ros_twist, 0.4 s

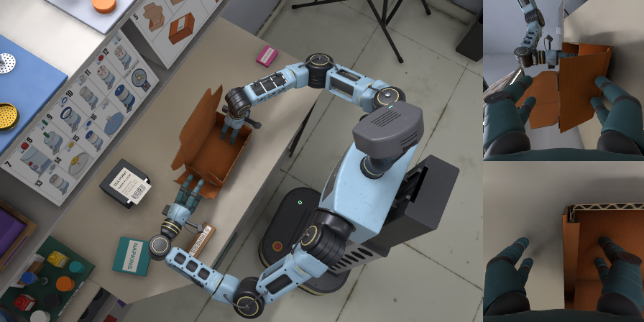R 493 -64 19, 3 -4 -100, -1 100 -4, 101, tips 18 -58 131, 19 59 131, -19 58 131, -19 -58 131. L 484 228 117, 5 -98 -17, 0 17 -99, 90, tips 19 54 131, 19 -53 131, -19 -53 131, -19 53 131. Base. Camera 225 529 1491, 12 -31 -94, -88 -48 5

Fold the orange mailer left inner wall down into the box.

right_twist: {linear: {x: 0.000, y: 0.000, z: 0.000}, angular: {x: 0.00, y: 0.00, z: 0.00}}
right_gripper: {position: 0.086}
right_thumb: {thumb_x: 0.000, thumb_y: 0.000, thumb_z: 0.000}
right_index: {index_x: 0.000, index_y: 0.000, index_z: 0.000}
right_middle: {middle_x: 0.000, middle_y: 0.000, middle_z: 0.000}
right_ring: {ring_x: 0.000, ring_y: 0.000, ring_z: 0.000}
left_twist: {linear: {x: -0.001, y: -0.054, z: 0.003}, angular: {x: -0.18, y: -0.01, z: -0.02}}
left_gripper: {position: 0.090}
left_thumb: {thumb_x: 0.000, thumb_y: 0.000, thumb_z: 0.000}
left_index: {index_x: 0.000, index_y: 0.000, index_z: 0.000}
left_middle: {middle_x: 0.000, middle_y: 0.000, middle_z: 0.000}
left_ring: {ring_x: 0.000, ring_y: 0.000, ring_z: 0.000}
cmd_vel: {linear: {x: 0.000, y: 0.000}, angular: {z: 0.000}}
